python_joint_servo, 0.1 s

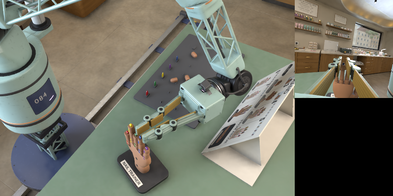R joints -20 60 95 -51 107 161, 679 -35 227, -38 -93 2, -93 38 0, 20. Torso joints 121. Base. Camera 972 -414 968, -37 51 -78, 84 55 -5
arm.servo_j([-0.344, 1.055, 1.654, -0.893, 1.871, 2.812])
arm.gripper.move(0.020)
torso.move(0.121)
base.move(0.000, 0.000, 0.000)

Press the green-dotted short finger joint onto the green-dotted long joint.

arm.servo_j([-0.345, 1.035, 1.659, -0.892, 1.872, 2.798])
